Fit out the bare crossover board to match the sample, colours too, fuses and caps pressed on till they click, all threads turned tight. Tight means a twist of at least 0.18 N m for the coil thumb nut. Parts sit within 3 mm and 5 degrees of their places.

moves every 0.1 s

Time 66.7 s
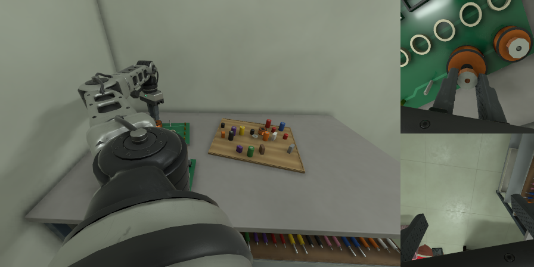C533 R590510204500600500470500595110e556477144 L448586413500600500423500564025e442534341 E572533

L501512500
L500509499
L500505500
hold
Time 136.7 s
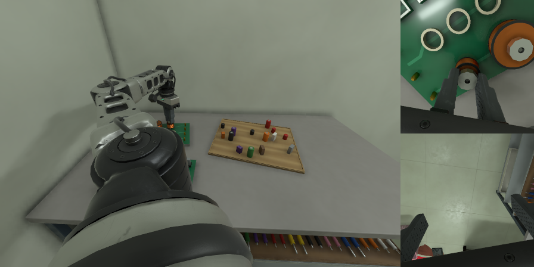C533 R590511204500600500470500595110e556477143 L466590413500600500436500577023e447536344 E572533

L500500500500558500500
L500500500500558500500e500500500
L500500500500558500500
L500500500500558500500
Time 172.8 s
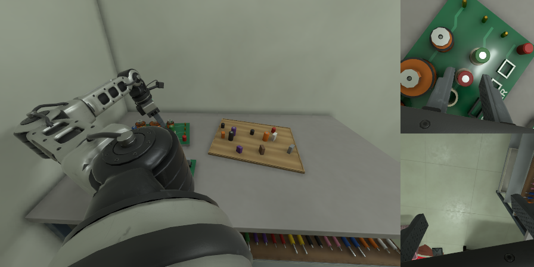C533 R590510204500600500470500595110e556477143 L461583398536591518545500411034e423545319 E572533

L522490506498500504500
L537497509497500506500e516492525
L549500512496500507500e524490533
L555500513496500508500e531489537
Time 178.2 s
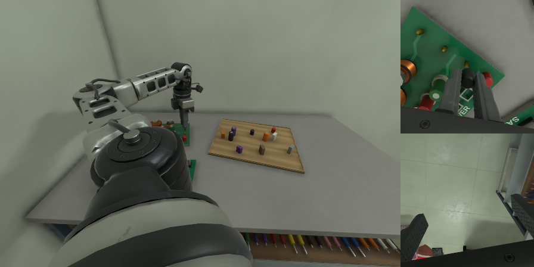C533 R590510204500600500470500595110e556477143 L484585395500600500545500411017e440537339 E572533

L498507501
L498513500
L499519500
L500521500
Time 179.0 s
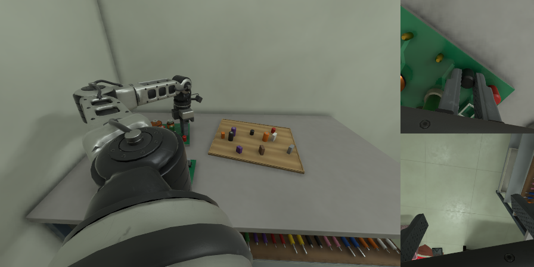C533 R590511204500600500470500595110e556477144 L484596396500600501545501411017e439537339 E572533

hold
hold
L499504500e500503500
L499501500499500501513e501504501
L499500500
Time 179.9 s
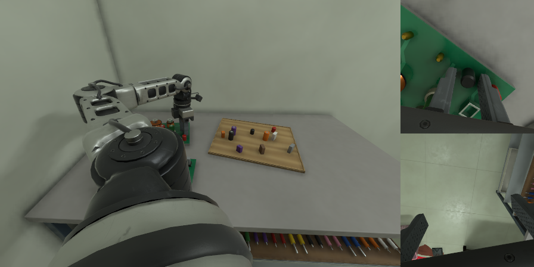C533 R590510204500600500470500595110e556477144 L484595395499600500545500411030e439537339 E572533

L500483500
L501475500
L503471500500500500503
L513478500
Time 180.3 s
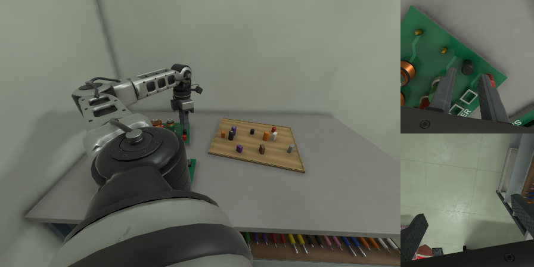C533 R590510204500600500470500595110e556477144 L484586395500600500545500411030e440536339 E572533

L526489501
L544497503
L557500504
L564501503
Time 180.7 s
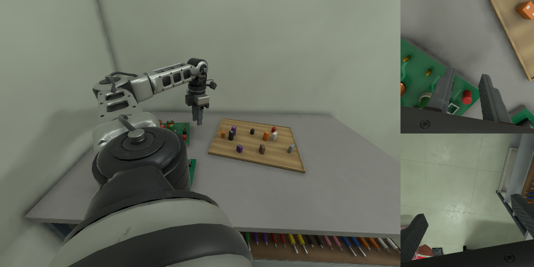C533 R590510204500600500470500595110e556477144 L502582396499600500545500411033e451534346 E572533

L565500503
L565500503
L565500503e554496514
Re501498498 L565500504e558493509
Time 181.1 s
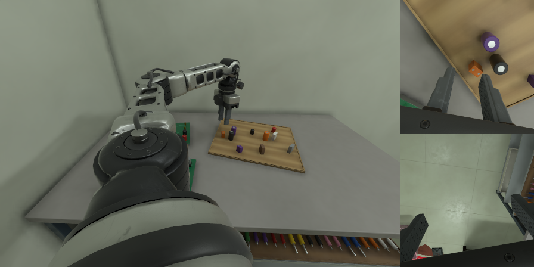C533 R589510204500600500470500595110e556477143 L530582397499600499545500411033e473534354 E572533

L564501504
L560504504
L552508502
L535508502
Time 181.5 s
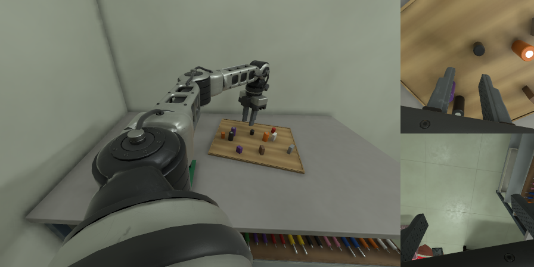C533 R590511204500600500470500595110e557477143 L556585398499600499545500411033e500533354 E572533

L518507501
L506504502
hold
hold
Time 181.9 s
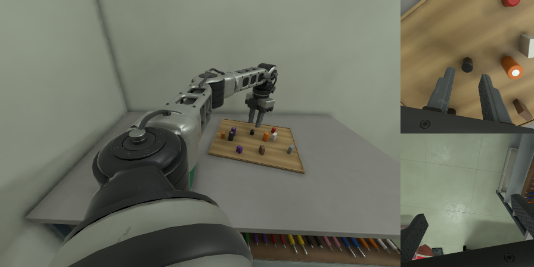C533 R590511204500600500470500595110e557477143 L561587398499600500545500411033e506533352 E572533

L500500500
L500502500
L500508500
L499514500
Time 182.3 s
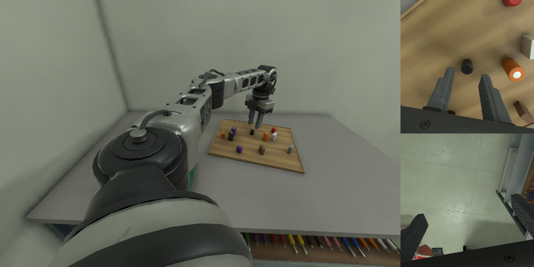C533 R590511204500600500470500595110e557477143 L561589398499600500545500411033e506534352 E572533

L499520500
L500522500
L500517500
L500509500
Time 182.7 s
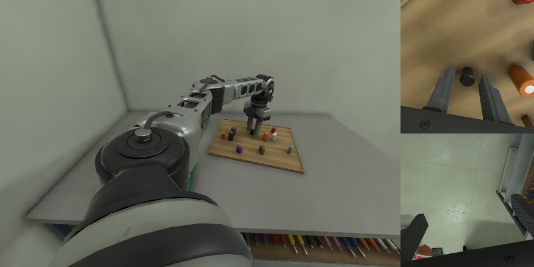C533 R590511204500600500470500595110e557477143 L561597398499600500545500411033e506537352 E572533

L500504500
hold
L500500500
hold
L500500500500500500467
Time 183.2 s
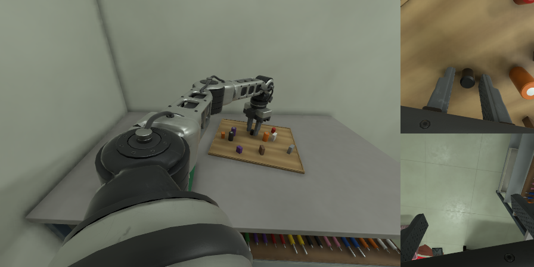C533 R590511204500600500470500595110e557477143 L561597399499600500545500411033e506537352 E572533

hold
L500500500
hold
L500498500
L500491500
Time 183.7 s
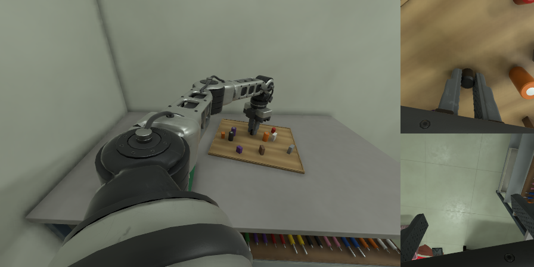C533 R590511204500600500470500595110e557477143 L561597398499600500545500411017e506537352 E572533

L499482500
L496471500
L490466501
L474472502
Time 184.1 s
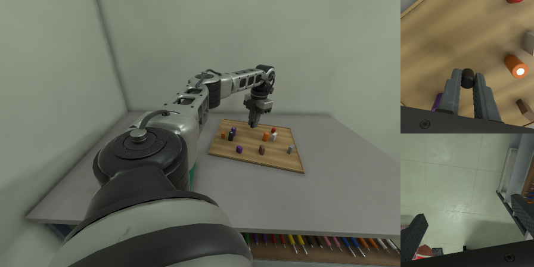C533 R590511204500600500470500595110e557477143 L559586399500600500545500411017e503533353 E572533

L457484504
L443493505
L437498505
L435500505
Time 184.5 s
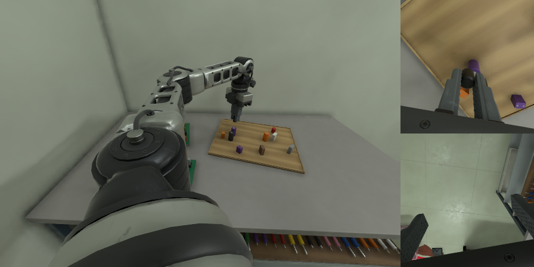C533 R590511204500600500470500595110e557477143 L536581401500600500545501411017e481533355 E572533

L435500505
L435500505
L435500505e455505486
Re499501501 L435500506e460508484
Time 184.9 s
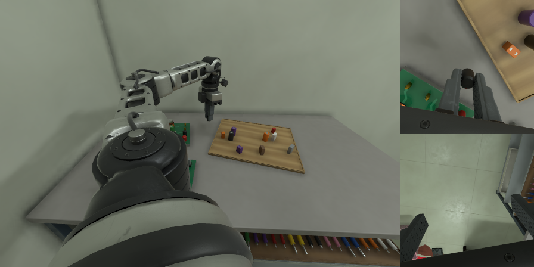C533 R590510204500600500470500595110e557477143 L508581403500600500545500411017e459534350 E572533

L438501506e467508484
L449505504
L463509503
L480509502500501500500
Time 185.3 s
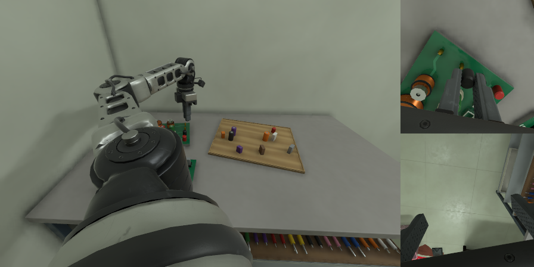C533 R590510204500600500470500595110e556477143 L485583405500600500545500411017e448536344 E572533

L492508500
hold
hold
hold
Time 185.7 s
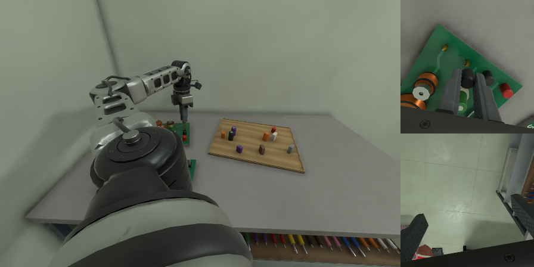C533 R590510204500600500470500595110e556477143 L483585405500600500544500410017e446536344 E572533

L501503501
L501507501
L501514501
L500519500
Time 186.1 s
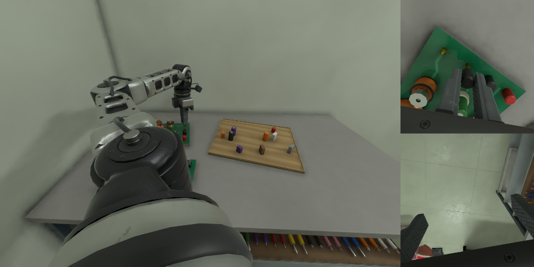C533 R590510204500600500470500595110e556477143 L484589406500600500544500410017e447536344 E572533

L500521500
L500519500
L500514500
L500510500
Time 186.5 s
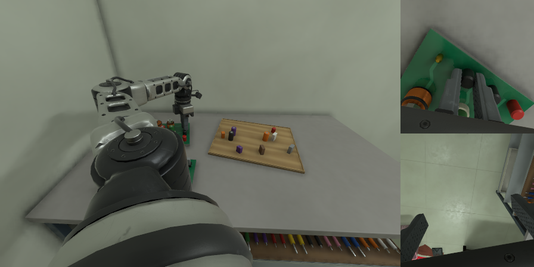C533 R590510204500600500470500595110e556477144 L484596406500600500544500410017e447536344 E572533

L500509500
hold
hold
hold
L500504500
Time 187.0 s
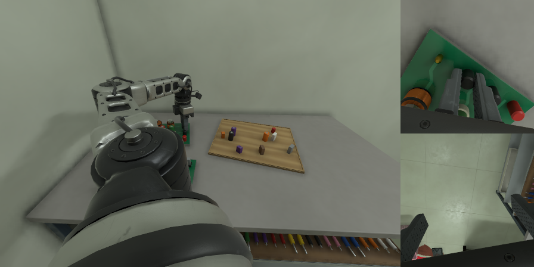C533 R590510204500600500470500595110e556477144 L484596406500600501544500410017e447536344 E572533

L500501500499500500513
hold
hold
hold
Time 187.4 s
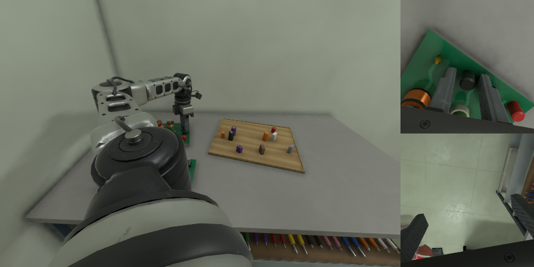C533 R590510204500600500470500595110e556477144 L484596406500600500544500410030e447536344 E572533

L500498500
L500491500
L500483500e500502500
L500474500e500502500
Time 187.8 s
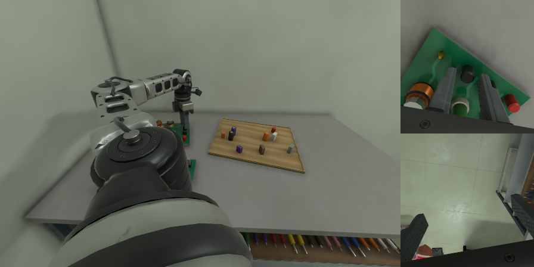C533 R590510204500600500470500595110e556477144 L484591406500600500544500410030e447536344 E572533

L502470500500500500503
L510477500501500499500
L523488500501500498500
L540495499502500497500
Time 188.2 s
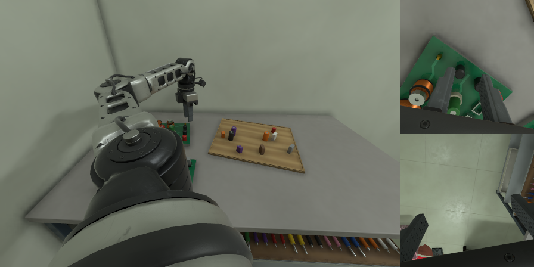C533 R590510204500600500470500595110e556477144 L491582406503600501544500410033e448536345 E572533

L555499499503500495500
L562500499503500493500
L565500499503500493500
L566500499503500493500
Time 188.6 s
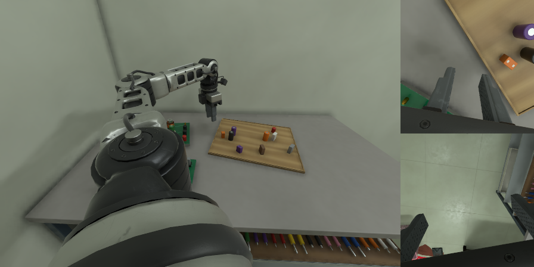C533 R590510204500600500470500595110e556477144 L518582405512599506544500410033e459534350 E572533

L566500499504500493500
L565500499504500493500
L565499499504500493500
Re500499500 L565499499504500493500e540494506
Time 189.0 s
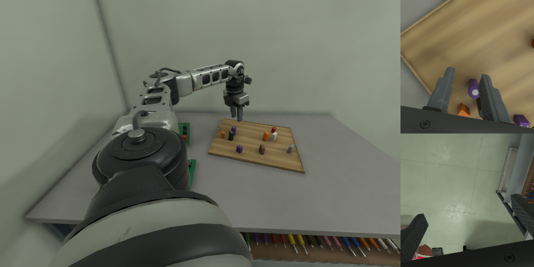C533 R590510204500600500470500595110e556477144 L547582404522597511544500410033e475533354 E572533

L565500499504500493500
L566498500504500492500
L564500499503500493500
L559503499503500494500
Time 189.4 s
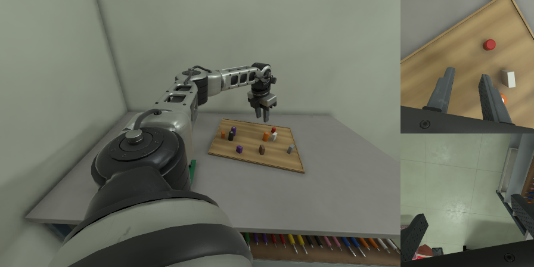C533 R590510204500600500470500595110e556477143 L575582403531594515544500410033e496532354 E572533

L552507499503500494500
L535508500503500496500
L517507501502500498500
L505504501
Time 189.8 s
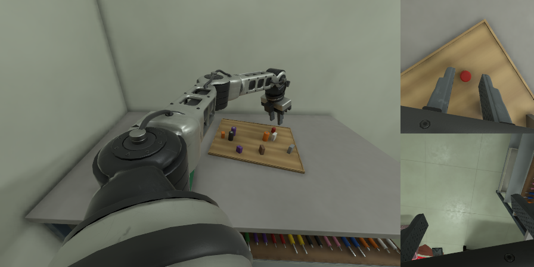C533 R590510204500600500470500595110e556477143 L588585403536592518544500410033e509534351 E572533

hold
L500500500
hold
L500501501
L500507500
L499514499
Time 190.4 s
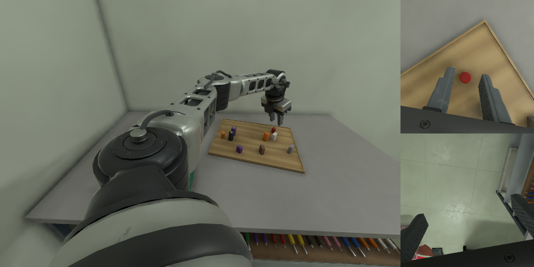C533 R590510204500600500470500595110e556477143 L588586403536591518544500410033e510534351 E572533

L499520500
L500522500
L500517499
L500509500
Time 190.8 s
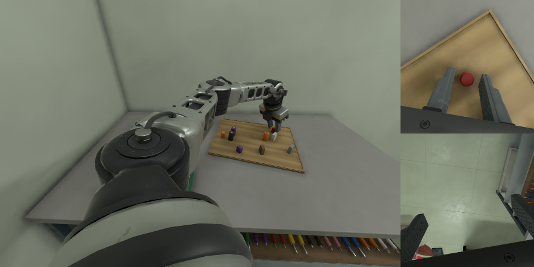C533 R590510204500600500470500595110e556477143 L588595403536592518544500410033e510538351 E572533

hold
L500501500
hold
hold
L500500500500500500467
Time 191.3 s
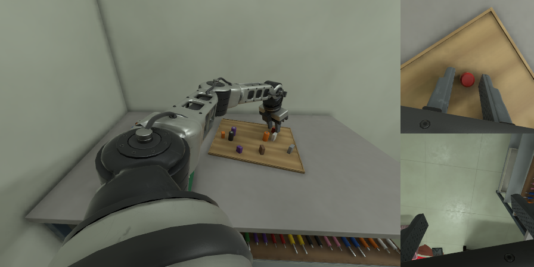C533 R590510204500600500470500595110e556477143 L588596403536592518544500410033e510538351 E572533

hold
hold
hold
L500499500
L500492500
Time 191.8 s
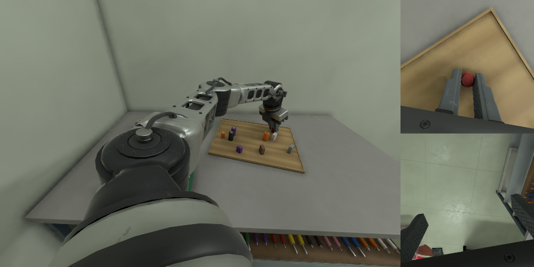C533 R590510204500600500470500595110e556477143 L588596403536592518544500410017e510538351 E572533

L500482501
L499472500
L496466500
L485471501
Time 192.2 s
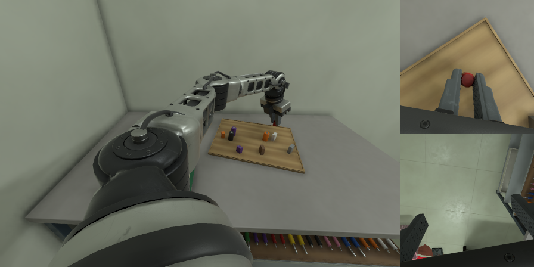C533 R590510204500600500470500595110e556477143 L587585403536591518544500410017e508534352 E572533

L471482504500501500500
L455492506
L444498507499502500500
L438500507499502500500
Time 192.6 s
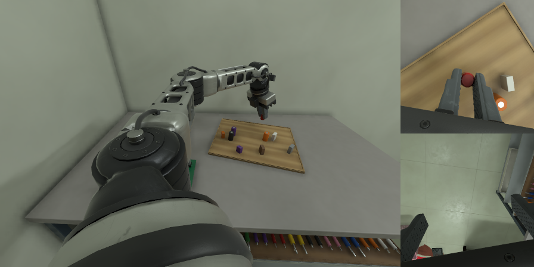C533 R590510204500600500470500595110e556477143 L572580405536591518543501410017e489533355 E572533

L436500507500502500500
L436500508500502500500
L437500508499502500500
L437501508499502500500
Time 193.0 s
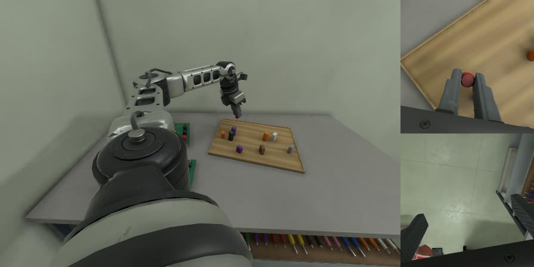C533 R590510204500600500470500595110e556477143 L541580409537591517540500409017e466534352 E572533

Re500500500 L437501507500502500500e460505486
L436500507500502501500e464507485
L437500508e469506484
L436500508499502500500e473504485
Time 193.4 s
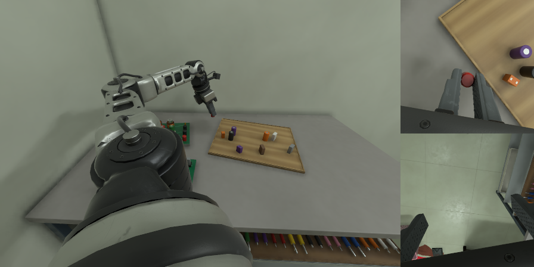C533 R590510204500600500470500595110e556477143 L513580413537591516538500407017e450536346 E572533

L437501508e477505485
L442506507500501501500e482504488
L451509506500501501500e487504490
L466510504
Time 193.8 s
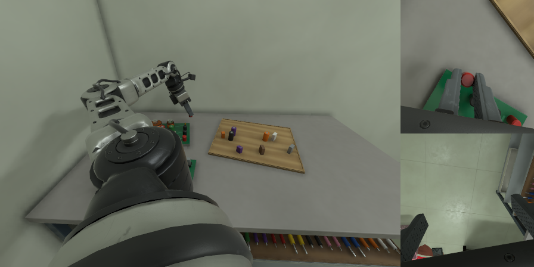C533 R590510204500600500470500595110e556477144 L488582416538591514536500407017e442538341 E572533

L482508503500501500500
L493504501
hold
hold
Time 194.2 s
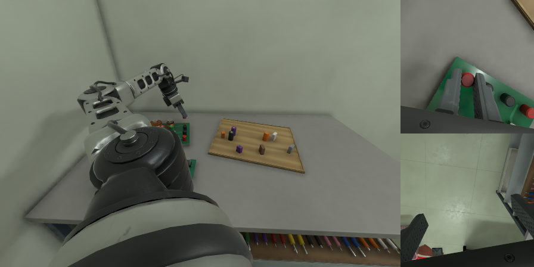C533 R590510204500600500470500595110e556477144 L483584416538591514535500406017e441538340 E572533

hold
L501503501
L501507501
L501513501
L500518500
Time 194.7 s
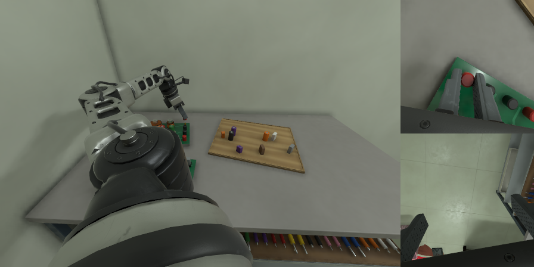C533 R590510204500600500470500595110e556477144 L484586417538591514535500406017e441539340 E572533

L500520500
L500519500
L500514500
L500510500
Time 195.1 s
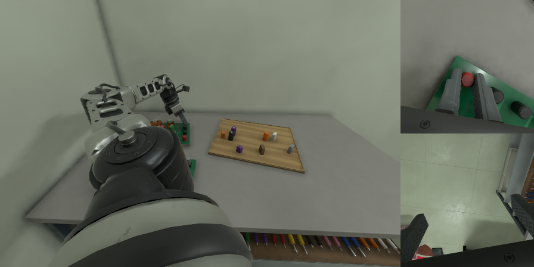C533 R590510204500600500470500595110e556477144 L484594417538591514535500406017e441540340 E572533

L500508500
hold
hold
L500504500
L500501500499500501513
